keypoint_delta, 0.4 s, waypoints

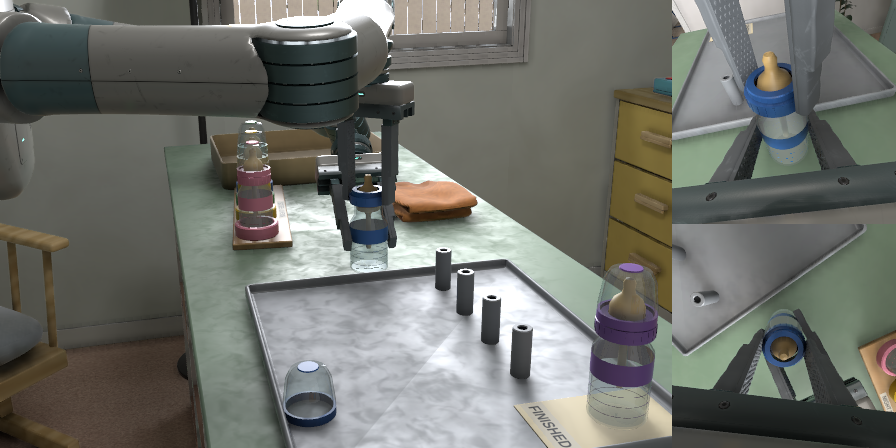R 41 322 1121, 0 100 0, -87 0 50, 55. L 42 391 1113, 11 50 -86, -99 0 -13, 56. Base. Camera 442, -1 31 95, 100 2 0

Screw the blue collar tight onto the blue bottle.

R500506499494499504507499497 L500500500507500501493500499 B500500500
